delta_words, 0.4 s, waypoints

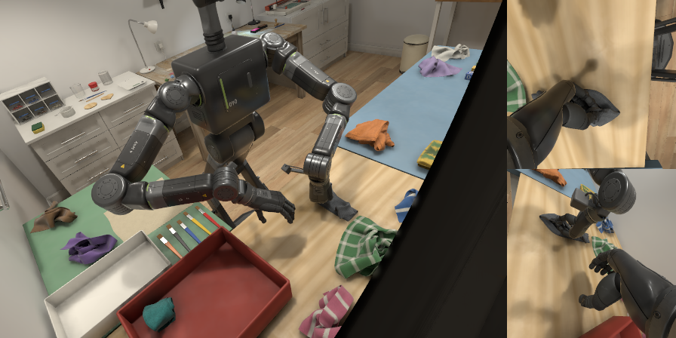R -52 701 594, 5 100 0, 99 -5 14, 59, tips 15 10 124, 21 84 125, 4 84 125, -13 85 122, -27 87 110. L 110 780 776, 24 56 80, 16 -83 53, 0, tips 15 -42 123, 22 -56 125, 4 -54 124, -13 -51 122, -27 -53 109. Base. Camera 1619, -11 64 76, 99 17 0

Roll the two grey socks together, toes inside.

R right 0 tipaway 0 close 1t500500500i500500500m500500500r500500500l500500500 L left 1 down 1 near 3 tipnear 4 tipleft 1 open 20t500512501i499492500m500491501r501488499l500487500 B500500500
